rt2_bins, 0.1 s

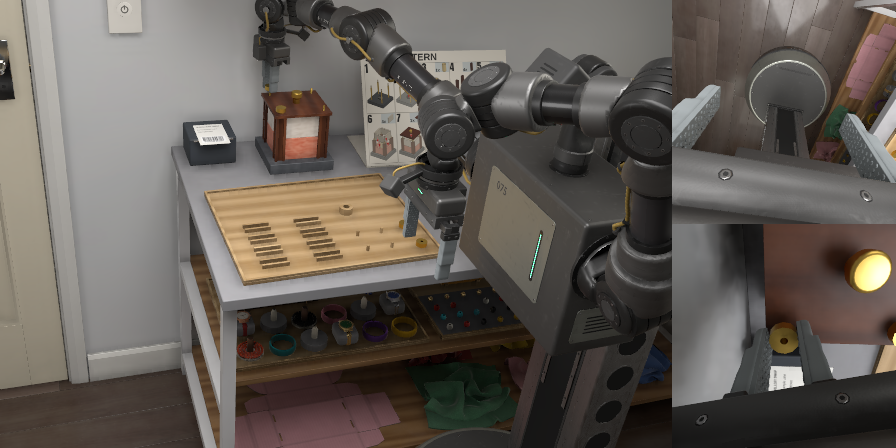R 350 -854 187, 0 0 -100, -24 97 0, 24. L 370 113 307, 0 0 -100, 0 -100 0, 110. Base. Camera 896 1040 982, -32 -79 -52, -94 33 8

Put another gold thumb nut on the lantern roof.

0 128 128 128 127 128 128 224 128 128 128 128 128 128 0 128 128 128
